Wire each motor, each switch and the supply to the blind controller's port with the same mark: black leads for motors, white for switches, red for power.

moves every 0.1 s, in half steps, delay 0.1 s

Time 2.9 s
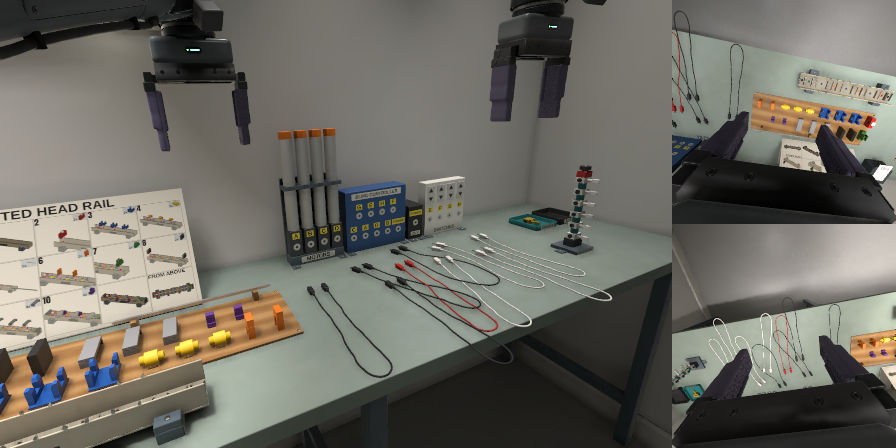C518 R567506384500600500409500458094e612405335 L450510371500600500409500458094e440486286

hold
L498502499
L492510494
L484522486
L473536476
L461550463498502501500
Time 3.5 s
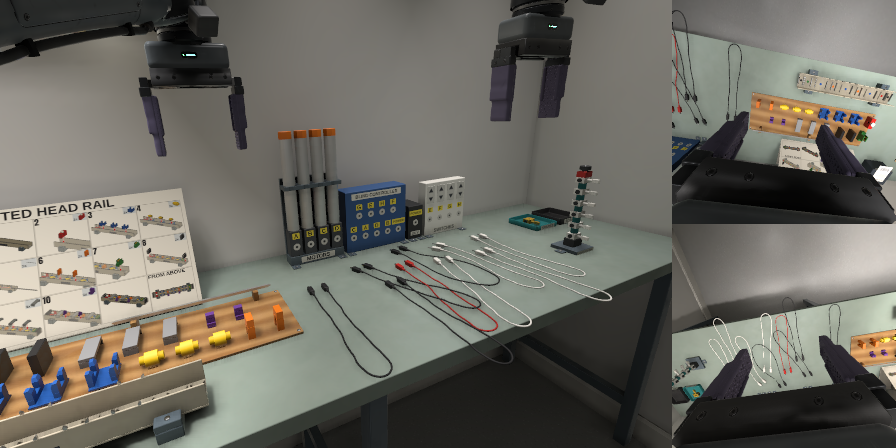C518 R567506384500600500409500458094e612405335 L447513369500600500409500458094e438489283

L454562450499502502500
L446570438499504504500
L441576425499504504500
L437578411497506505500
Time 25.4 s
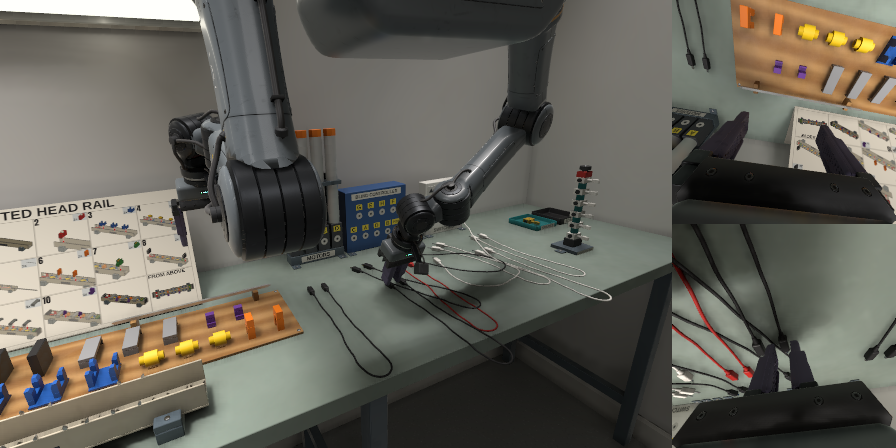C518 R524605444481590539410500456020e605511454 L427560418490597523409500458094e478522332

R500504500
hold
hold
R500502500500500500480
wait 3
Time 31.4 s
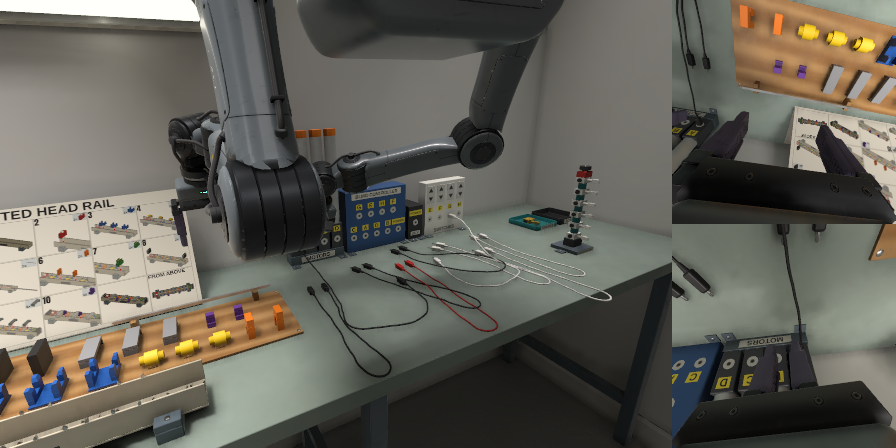C518 R479588472477590537415500447020e580520447 L427560418490597523409500458094e478522332

R603522473500474500500
R599522476500474500500e604472512
R590520479500478500500e588468514
R570516482500482500500
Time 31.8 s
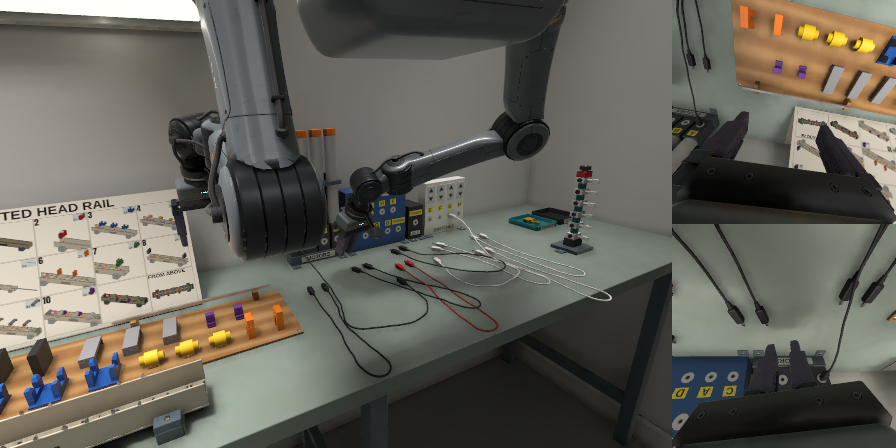C518 R501593467470590532427500432020e603515449 L427560418490597523409501458094e478522332

R548512485498486501500
R527506493
R510502499500498500500
hold
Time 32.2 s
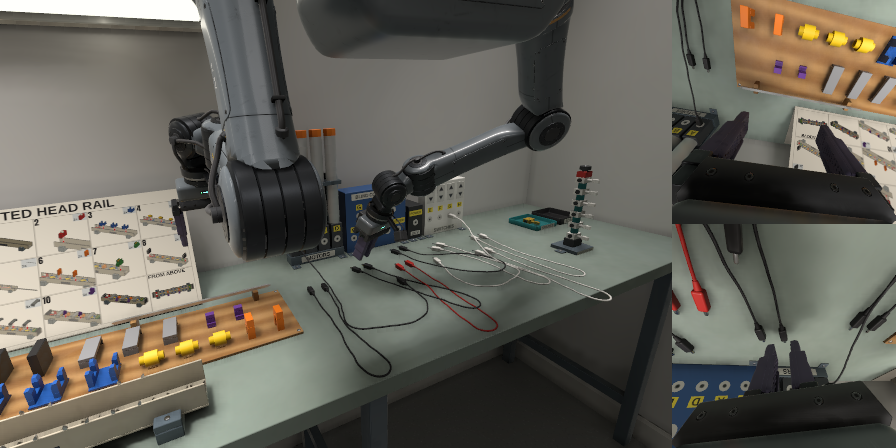C518 R508594465468590529432500427020e610512449 L427560418490597523409500458094e478522332

hold
hold
R495512505
R492526508500502500500
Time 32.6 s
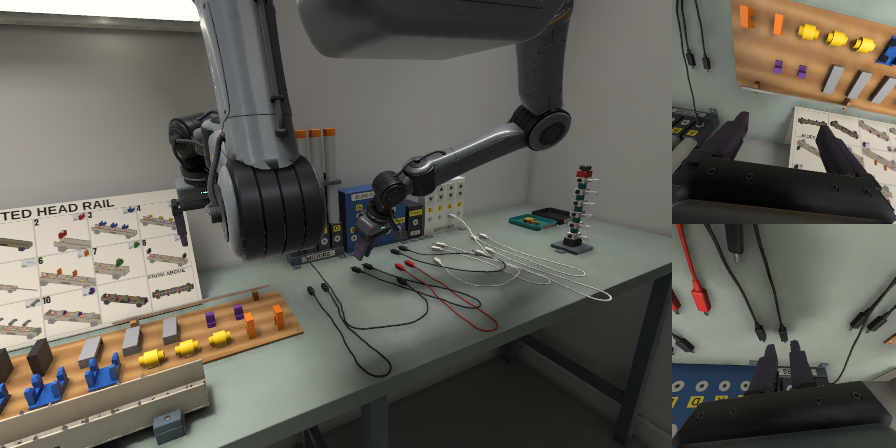C518 R507596465468590530432500427020e609512449 L427560418490597523409500458094e478522332

R488536509
R487542507500502500500
R491538506
R497528503
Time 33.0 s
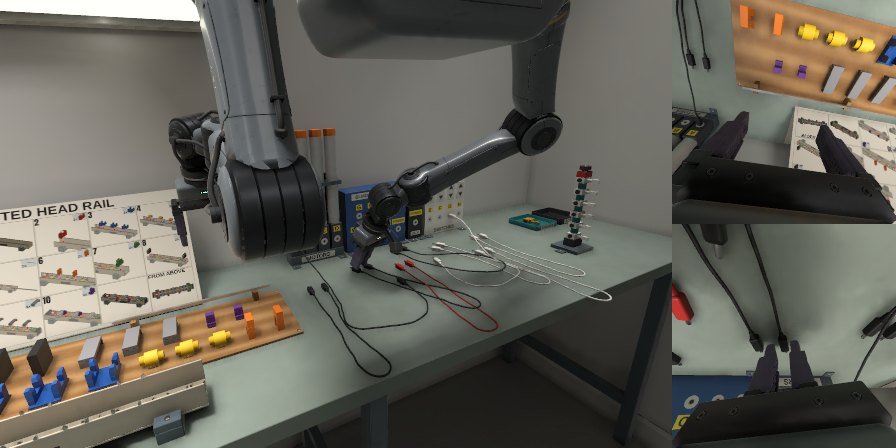C518 R505604467468590530431500428020e604515448 L427560418490597523409500458094e478522332

R501514502
hold
hold
R500500500500500500480
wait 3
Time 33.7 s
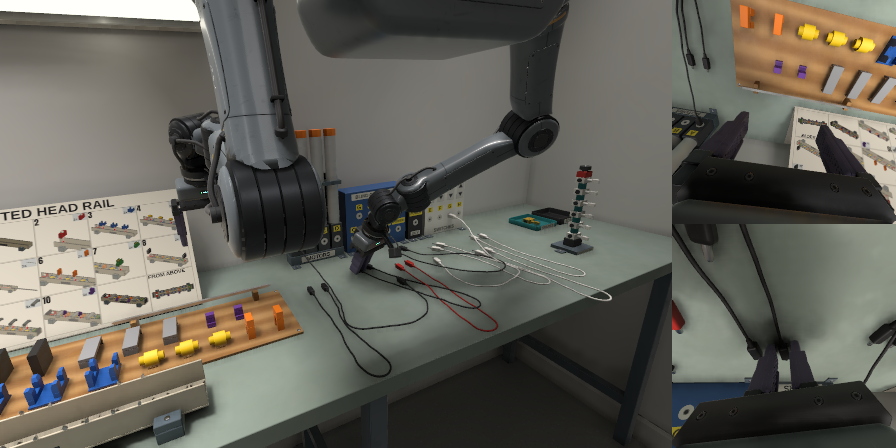C518 R505606467468590530431500428020e603515448 L427560418490597523409500458094e478522332

hold
hold
R500496500
R501484498
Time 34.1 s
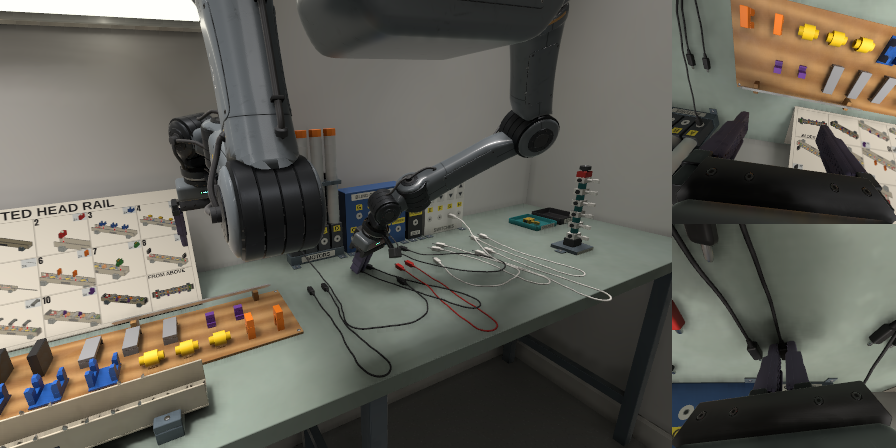C518 R505606467468590530431500428012e603515448 L427560418490597523409500458094e478522332

R500472500500504500500
R483464515500514500500e489502505
R460462529500524500500
R443462542500530500500
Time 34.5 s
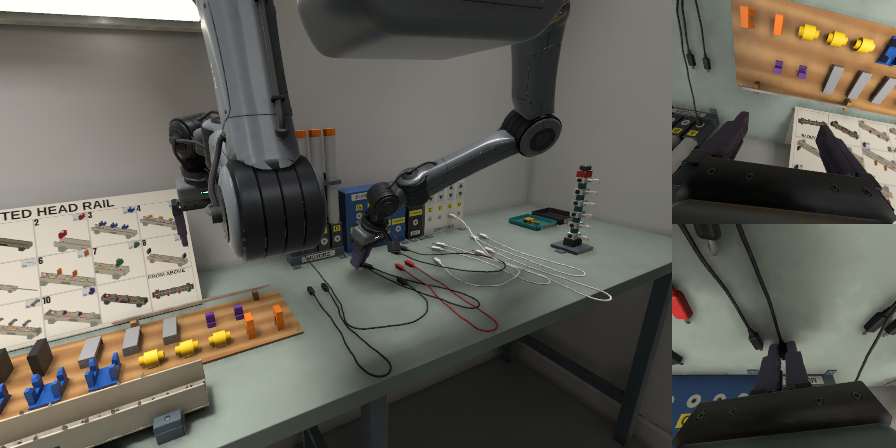C518 R503599469471590532426500433012e601516448 L427560418490597523409500458094e478522332

R440468547500532500500
R442472546500530500500
R450478544500528500500
R462490537500518500500
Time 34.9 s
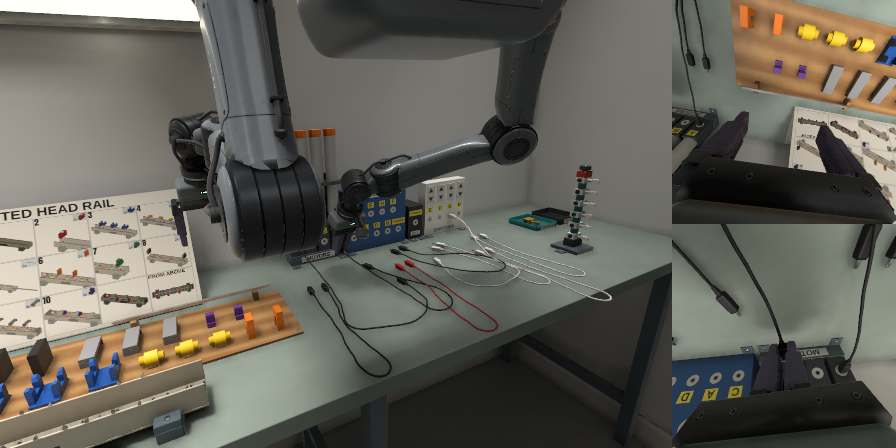C518 R490593479479590538412499452012e586520447 L427560418490597523409500458094e478522332

R477502529502508499500
R490504517502504499500
hold
hold
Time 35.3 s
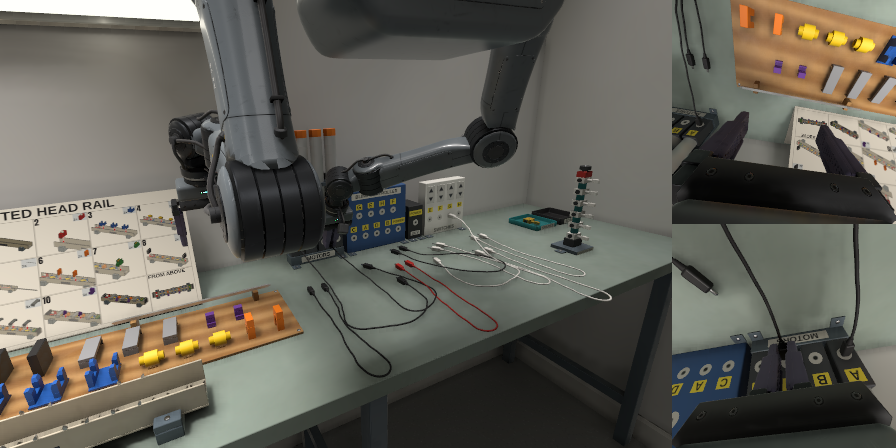C518 R485592485482590540409500459012e581520447 L427560418490597523409500458094e478522332

hold
hold
R498498507
R493498514
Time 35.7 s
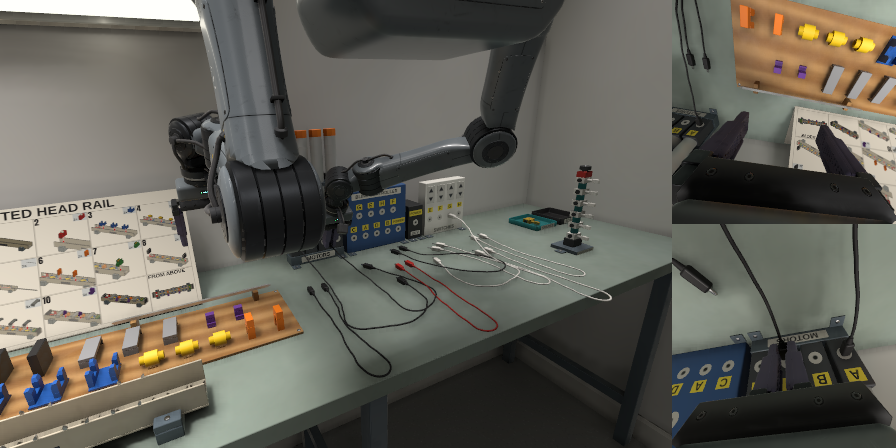C518 R485592485482590540409500458012e581520447 L427560418490597523409500458094e478522332

R491498521
R489496521
R487494528505500503500
R484492535
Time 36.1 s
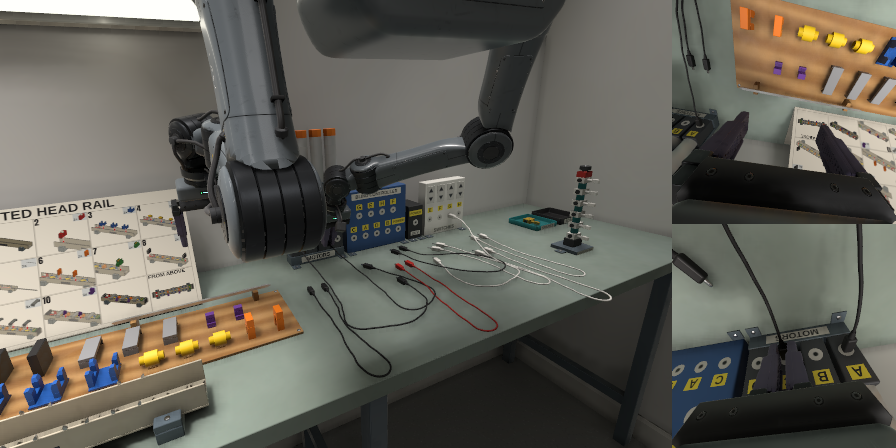C518 R484592487482590539409500458012e579520448 L427560417490597522409500458094e478522332

R484492533
hold
hold
hold
R491494519
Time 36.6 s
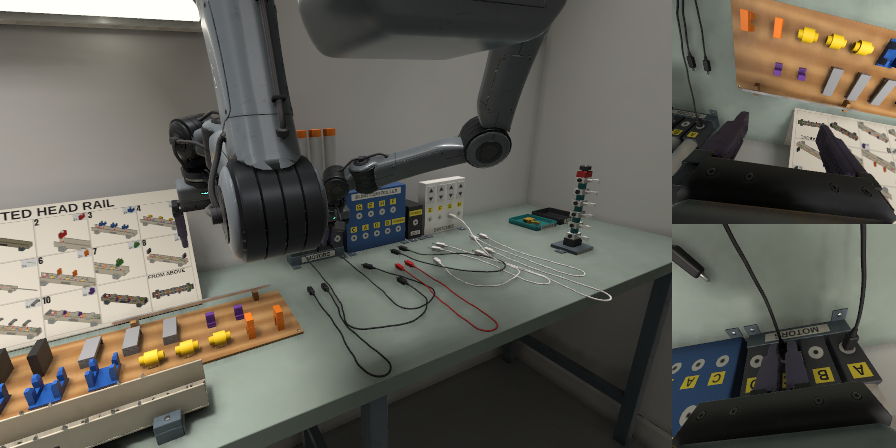C518 R483592488482590539409501458012e578520448 L427560417490597522409500458094e478522332

R495496512503500503500
R497498505
R499498498501500502500
R501498498500500500500
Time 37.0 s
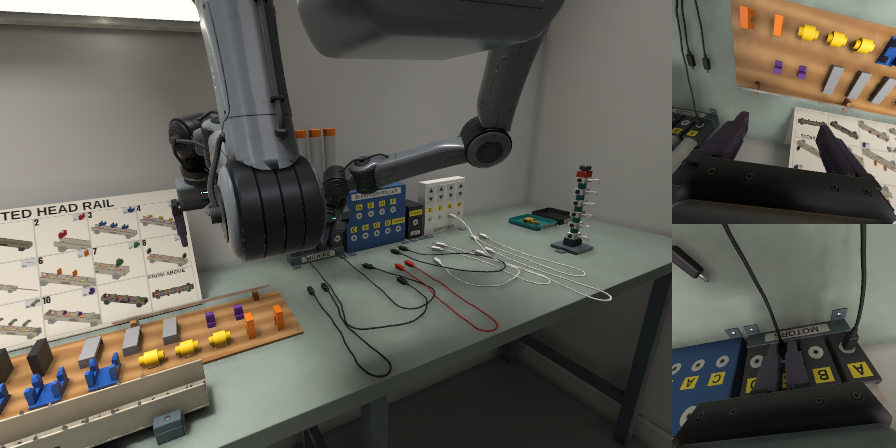C518 R483592488482590539409500458012e579520447 L427560418490597523409500458094e478522332

hold
hold
R501500498500500500510
R501500498500500500508
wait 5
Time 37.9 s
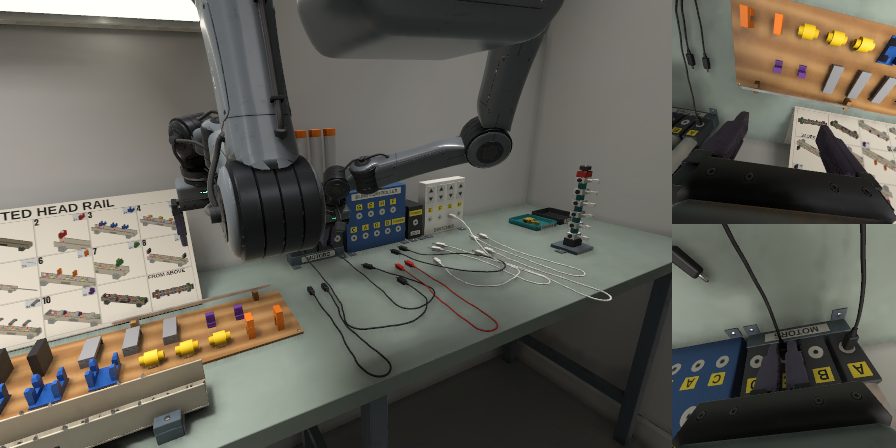C518 R483592488481590539409500458012e579520447 L427560418490597523409500458094e478522332

hold
R501492496
R504480491
R515474479e523496502
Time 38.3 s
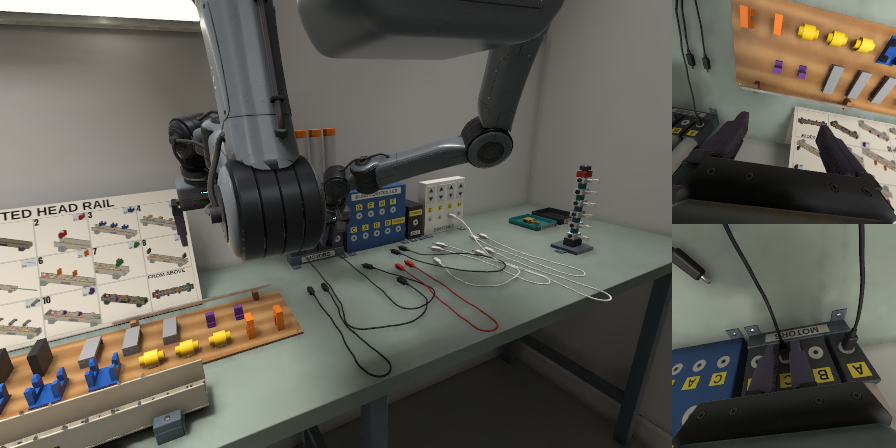C518 R484591487482590539409500458020e580520447 L427560418490597523409500458094e478522332

R535474466
R554486453
R569504441
R576512437
